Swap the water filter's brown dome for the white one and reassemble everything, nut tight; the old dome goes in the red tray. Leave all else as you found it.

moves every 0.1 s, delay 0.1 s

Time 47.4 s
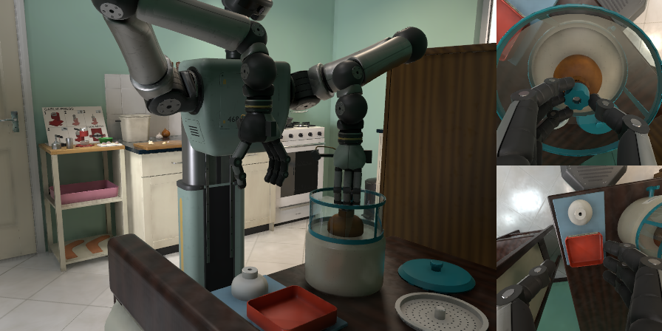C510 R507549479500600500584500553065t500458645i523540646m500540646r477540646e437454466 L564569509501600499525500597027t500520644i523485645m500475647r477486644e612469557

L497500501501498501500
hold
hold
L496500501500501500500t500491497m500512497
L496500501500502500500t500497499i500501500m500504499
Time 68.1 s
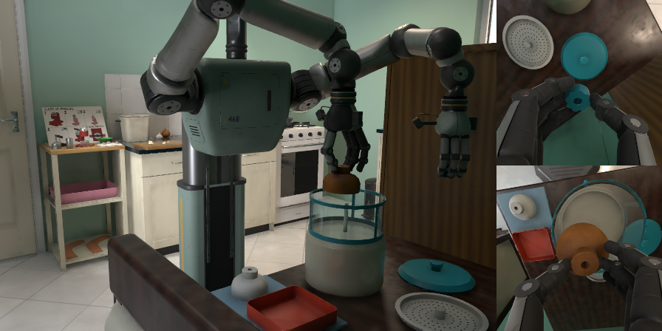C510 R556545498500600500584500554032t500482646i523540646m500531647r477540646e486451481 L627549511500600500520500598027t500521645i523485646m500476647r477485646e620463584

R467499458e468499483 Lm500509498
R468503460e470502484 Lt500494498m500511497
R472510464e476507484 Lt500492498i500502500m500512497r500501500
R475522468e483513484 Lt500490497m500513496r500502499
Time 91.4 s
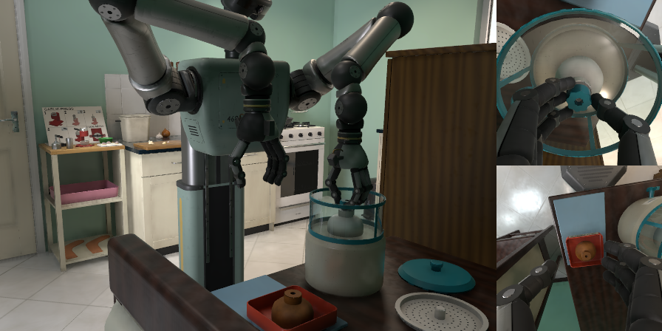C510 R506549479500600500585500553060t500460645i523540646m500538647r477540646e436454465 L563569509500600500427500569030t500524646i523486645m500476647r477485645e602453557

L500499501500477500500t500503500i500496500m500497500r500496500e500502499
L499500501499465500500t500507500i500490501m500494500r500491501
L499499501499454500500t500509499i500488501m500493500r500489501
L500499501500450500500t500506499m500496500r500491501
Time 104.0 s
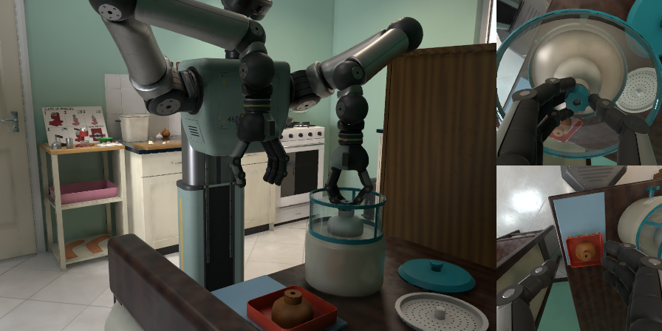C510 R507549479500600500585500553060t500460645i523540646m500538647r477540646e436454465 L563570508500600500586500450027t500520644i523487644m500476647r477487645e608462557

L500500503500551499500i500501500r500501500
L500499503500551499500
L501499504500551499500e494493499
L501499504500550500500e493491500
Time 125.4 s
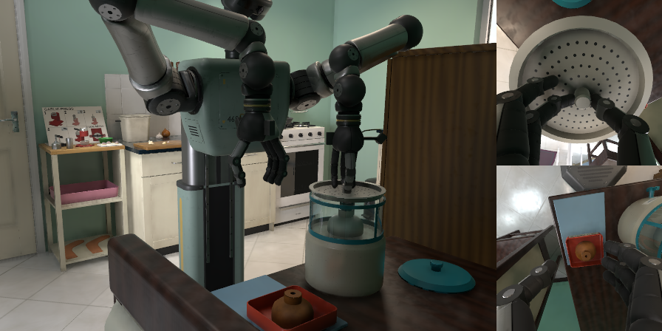C510 R507549479500600500585500553060t500460645i523540646m500538647r477540646e436454465 L563559510500600497495497400016t500522646i523464647m500488643r477465647e610460563

L499504501
L499506501
L500507501
L500508501t500498499
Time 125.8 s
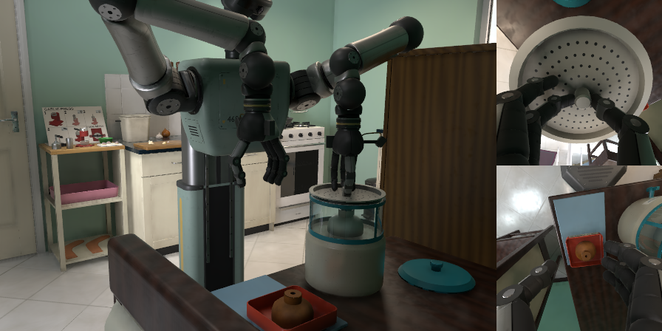C510 R507549479500600500585500553060t500460645i523540646m500538647r477540646e436454465 L563561510500600497495497400016t500522646i523464647m500488643r477464646e611462562

hold
Lt500496497
Lt500493497
Lt500489496
Lt500505499m500493499
Lt500514499m500494499
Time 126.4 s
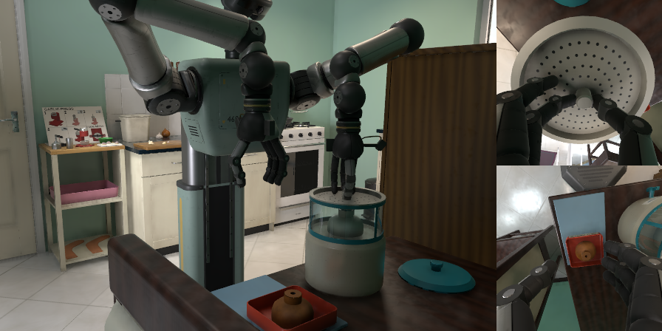C510 R507549479500600500585500553060t500460645i523540646m500538647r477540646e436454465 L563563510500600497495497400017t500524645i523464647m500490643r477464646e611463561

Lt500515499m500494499
L499500501t500514500m500493499
Lt500503501m500492500
Lt500498501m500491500
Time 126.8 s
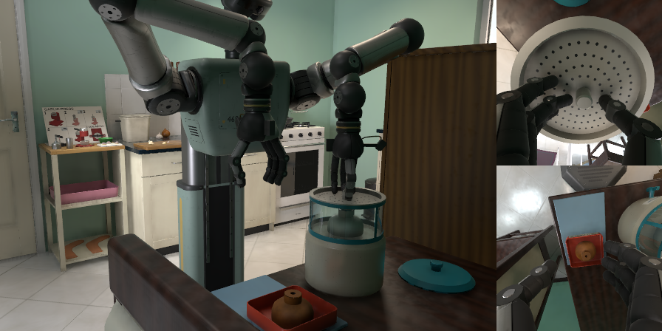C510 R507549479500600500585500553060t500460645i523540646m500538647r477540646e436454465 L563563510500600497495497400037t500537644i523464647m500483641r477464646e611463561

Lt500496501m500490501
Lt500497500m500490500
Lt500498500m500492500
hold
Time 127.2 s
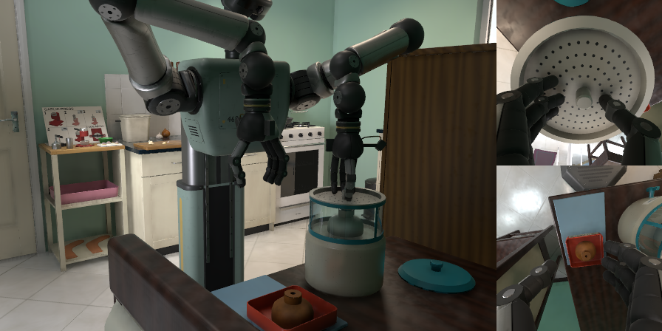C510 R507549479500600500585500553060t500460645i523540646m500538647r477540646e436454465 L563563510500600497495497400046t500536645i523464647m500472642r477464646e611463561

Lm500497500
hold
hold
L501487501
L504476502
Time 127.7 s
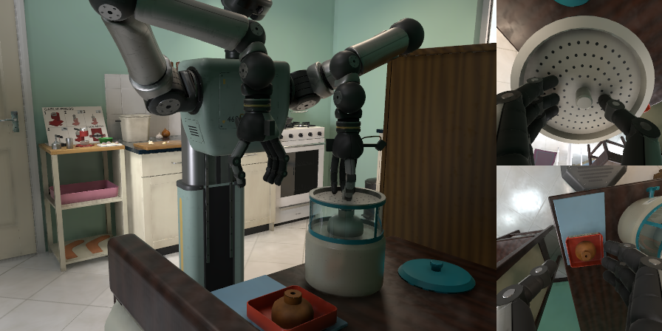C510 R507549479500600500585500553060t500460645i523540646m500538647r477540646e436454465 L563563510500600497495497400051t500535645i523464647m500467642r477464646e611463561

L512475503m500500502
L522481504m500502503
L535490504m500503503e511499525
L546498505m500501503e513504526
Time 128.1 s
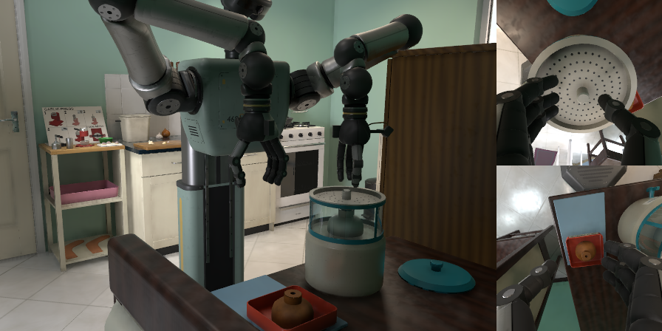C510 R506549479500600500585500553060t500460645i523540646m500538647r477540646e436454465 L568554511500600497495497400051t500535645i523464647m500466643r477464647e613459568

L551501506e514508525
L552503506501499500500e512509522
L551506506e510510519
L548510505e509511515
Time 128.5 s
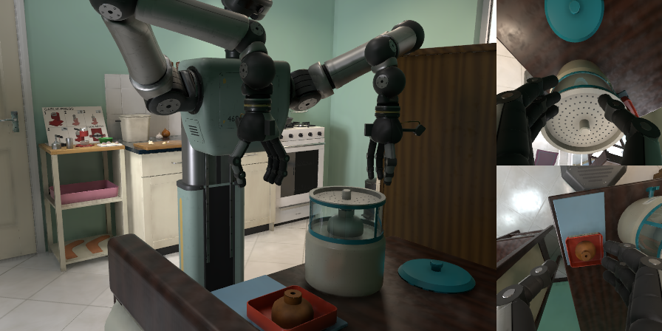C510 R507549479500600500585500553060t500460645i523540646m500538647r477540646e436454465 L590554513499600498496498400050t500535645i523464647m500467646r477464647e619462580

L541522504
L534534504501500499500
L529541504
L527544502
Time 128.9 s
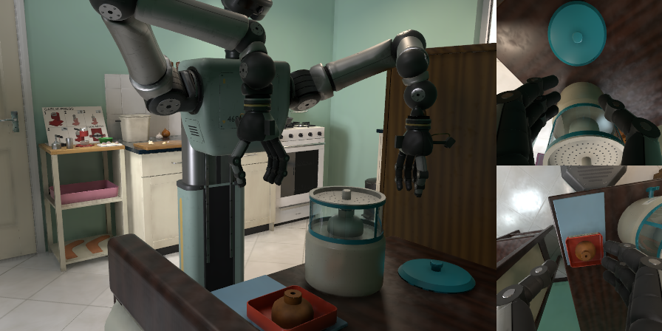C510 R507549479500600500585500553060t500460645i523540646m500538647r477540646e436454465 L609564515499600499496499400050t500535645i523464647m500467646r477464647e623469585

L526545503e508529495
L525544504500500499500e507530494
L521544503e506532493
L516543502e505531494
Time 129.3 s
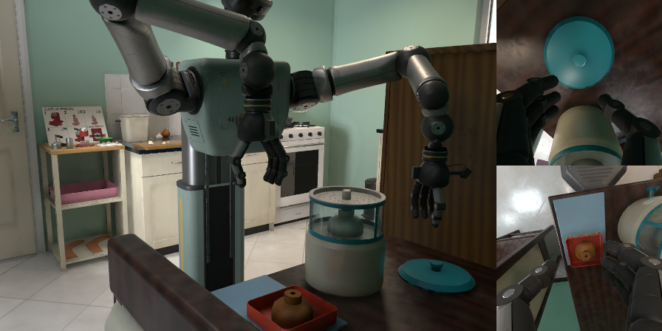C510 R507549479500600500585500553060t500460645i523540646m500538647r477540646e436454465 L621584516500600500496500400050t500535645i523464647m500467646r477464647e626480583

L509536501500500500500e503525494
L503525501e500517491
L500513501e499507493
L499503501e499501496
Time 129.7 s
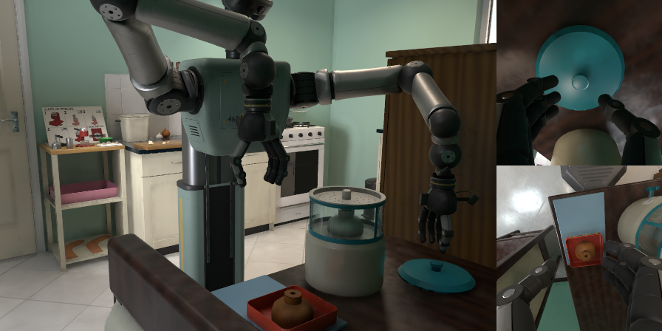C510 R507549479500600500585500553060t500460645i523540646m500538647r477540646e436454465 L626600516499600500496500400050t500535645i523464647m500467646r477464647e628491581

Le500502499
hold
hold
L499514500
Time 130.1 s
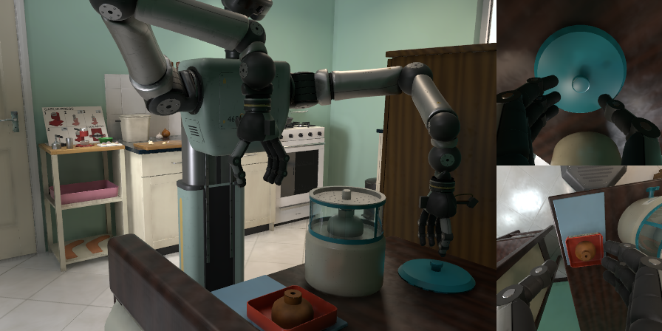C510 R507549479500600500585500553060t500460645i523540646m500538647r477540646e436454465 L626601516500600500496500400050t500535645i523464647m500467646r477464647e628492581

L498528500
L499530501e499523492
L500523501e500520496
L499513502
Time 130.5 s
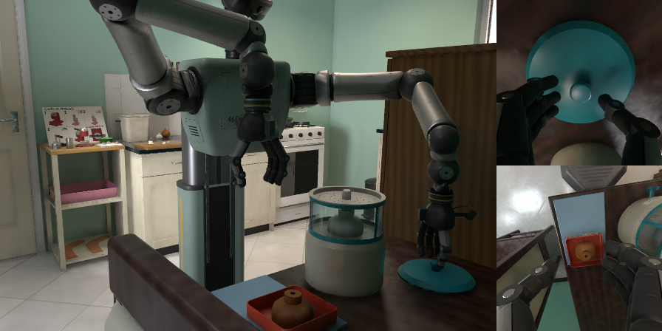C510 R507549479500600500585500553060t500460645i523540646m500538647r477540646e436454465 L626611516500600500496500400050t500535645i523464647m500467646r477464647e628498579

hold
hold
hold
Lt500490500m500509500
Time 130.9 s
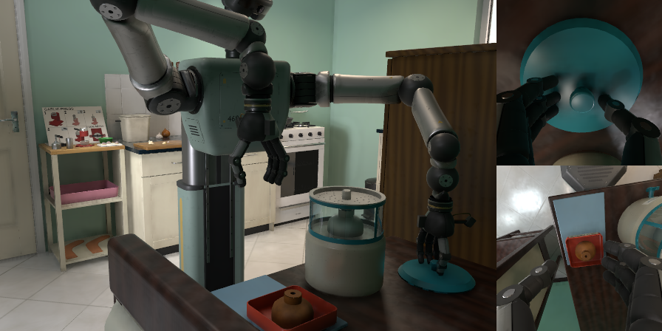C510 R507549479500600500585500553060t500460645i523540646m500538647r477540646e436454465 L626614516500600500496500400050t500535645i523464647m500467646r477464647e628500579

Lm500509501
Lm500512498
Lt500491499m500514496
Lt500495500m500514496
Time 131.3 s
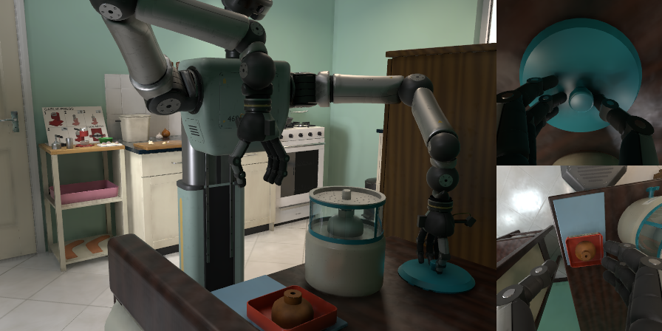C510 R507549479500600500585500553060t500460645i523540646m500538647r477540646e436454465 L626614516500600500496500400031t500526645i523464647m500478646r477464647e628500579

Lm500511498
Lt500496499
hold
Lt500494498
Lt500493497m500509497
Lt500492497
hold
L499497500
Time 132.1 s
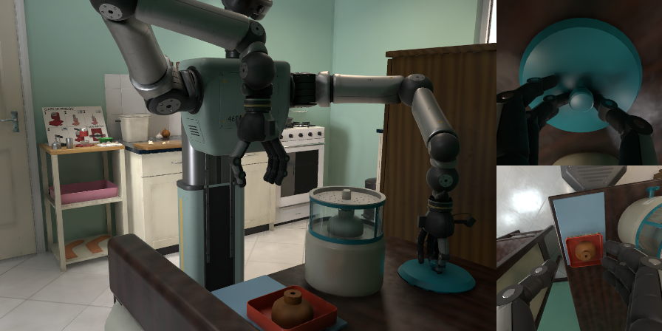C510 R507549479500600500585500553060t500460645i523540646m500538647r477540646e436454465 L626614516500600500496500400026t500525645i523464647m500482646r477464647e628500579

L499487500
L499475500
L498462501
L495453501
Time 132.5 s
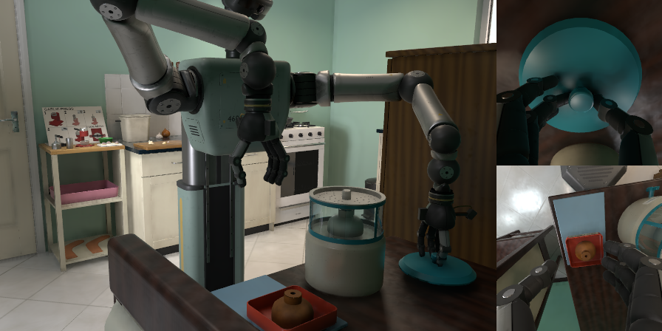C510 R507549479500600500585500553060t500460645i523540646m500538647r477540646e436454465 L626607516500600500496500400025t500525645i523464647m500482646r477464647e628498580

L494447500
L493446499
L491446499e496473503
L489446500e493465502
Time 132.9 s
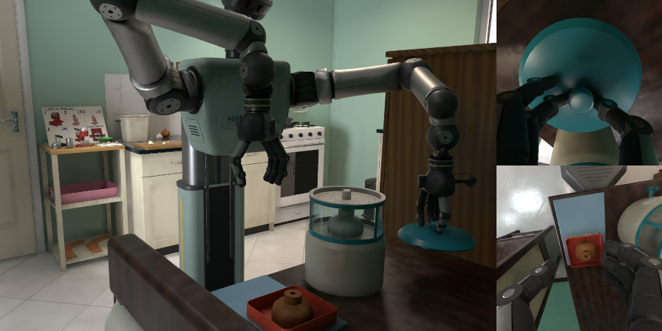C510 R507549479500600500585500553060t500460645i523540646m500538647r477540646e436454465 L623584516500600499496499400025t500525645i523464647m500482646r477464647e628488585

L488445500e492466502
L486445499e489463500
L484449498e485459498
L482452498e484462498
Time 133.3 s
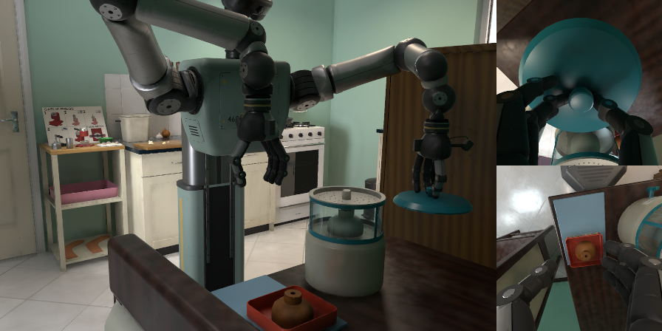C510 R507549479500600500585500553060t500460645i523540646m500538647r477540646e436454465 L618561515500600499496499400025t500525645i523464647m500482646r477464647e625473587

L474465498e485471495
L464478497e487478491
L455487495e489485487
L448492494e490490482
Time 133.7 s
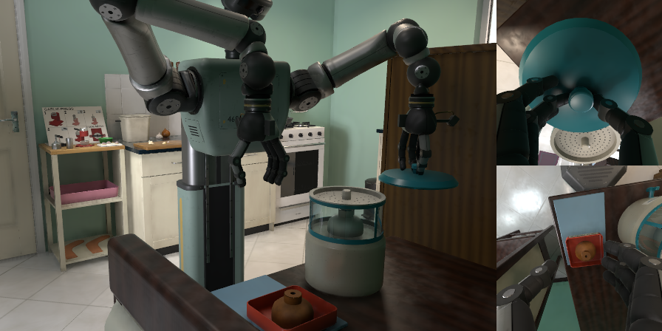C510 R507549479500600500585500553060t500460645i523540646m500538647r477540646e436454465 L606547514500600500496500400025t500525645i523464647m500482646r477464647e618459586

L445495494e490492478
L445496494e488492476
L445496495e485492474
L447496495e484492473
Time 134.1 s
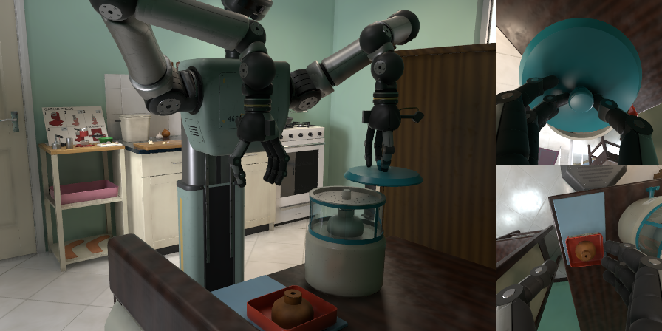C510 R507549479500600500585500553060t500460645i523540646m500538647r477540646e436454465 L582545511500600500496500400025t500525645i523464647m500482646r477464647e613455578

L454500495
L465507497
L478515498
L489519500
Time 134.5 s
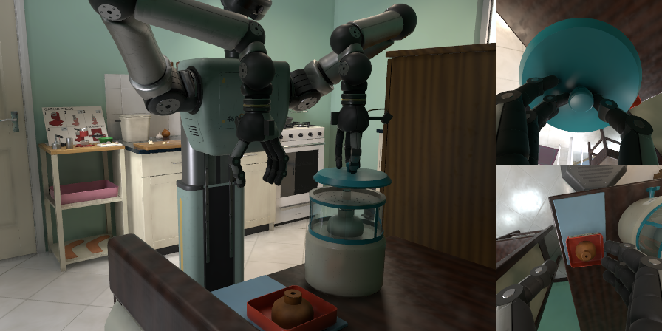C510 R506549479500600500585500553060t500460645i523540646m500538647r477540646e436454465 L564547509500600500496500400025t500525645i523464647m500482646r477464647e607452567

L496513501
hold
hold
hold
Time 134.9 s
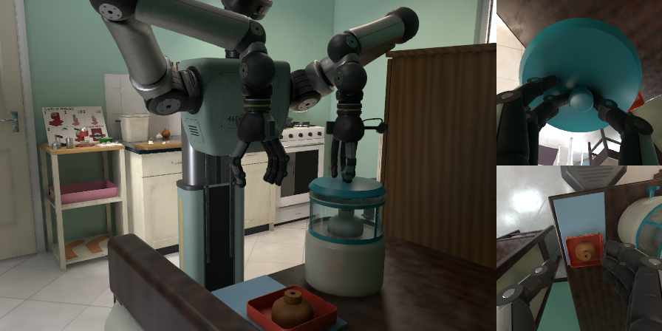C510 R507549479500600500585500553060t500460645i523540646m500538647r477540646e436454465 L562552509500600500496500400025t500525645i523464647m500482646r477464647e607455563

L500500501
L500502501
L500504501
L500506501
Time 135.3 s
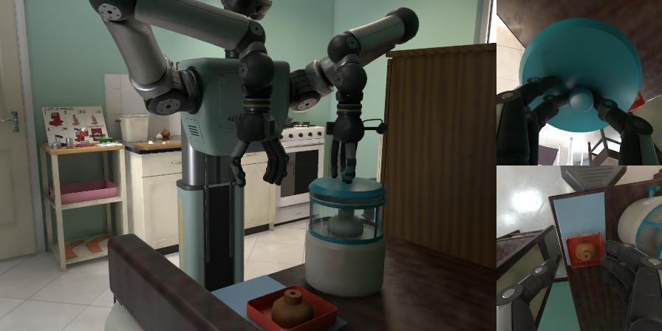C510 R507549479500600500585500553060t500460645i523540646m500538647r477540646e436454465 L562553509500600500496500400025t500525645i523464647m500482646r477464647e607455563

L500507501
L500506501
L499503501
hold
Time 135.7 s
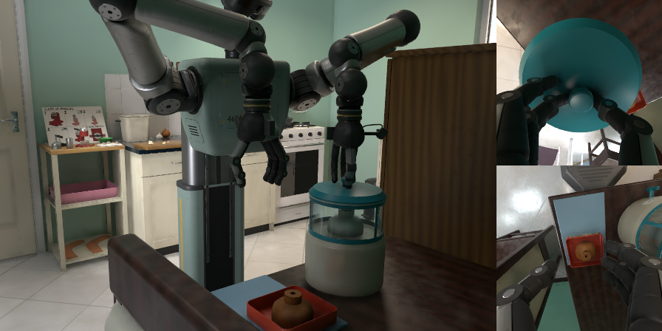C510 R507549479500600500585500553060t500460645i523540646m500538647r477540646e436454465 L562556509500600500496500400025t500525645i523464647m500482646r477464647e608457562

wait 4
L500500502
hold
Lt500500501
hold
hold
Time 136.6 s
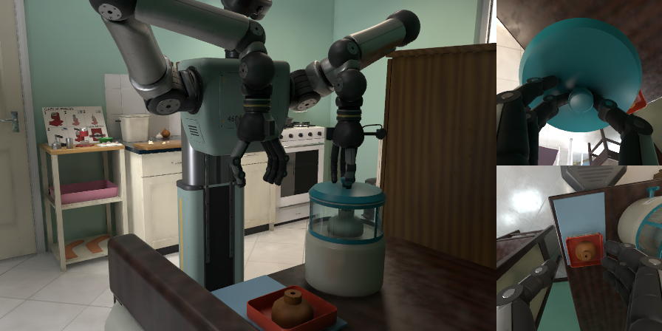C510 R507549479500600500585500553060t500460645i523540646m500538647r477540646e436454465 L562556509500600500496500400025t500525645i523464647m500482646r477464647e608457562

Lt500511500m500491500
Lt500516499m500493499
Lt500515498m500493498
Lt500514497m500490500
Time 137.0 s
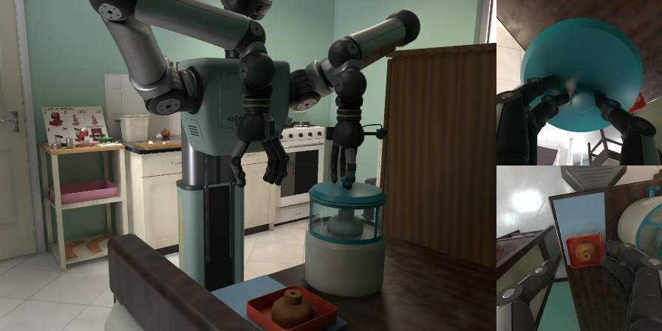C510 R507549479500600500585500553060t500460645i523540646m500538647r477540646e436454465 L562556509500600500496500400037t500533645i523464647m500478645r477464647e608457562

Lt500501499m500490501
Lt500494500
Lt500491501
Lm500499500
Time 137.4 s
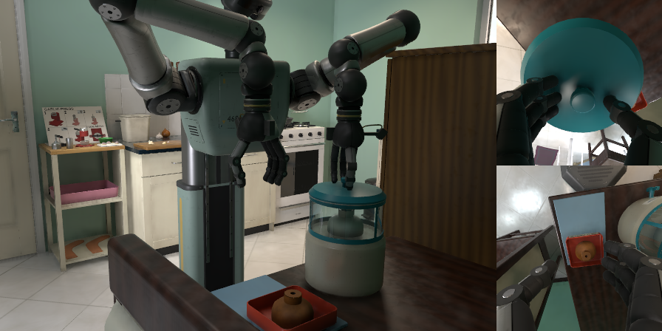C510 R507549479500600500585500553060t500460645i523540646m500538647r477540646e436454465 L562556509500600500496500400055t500541644i523464647m500468645r477464647e608457562

hold
hold
hold
L501488501
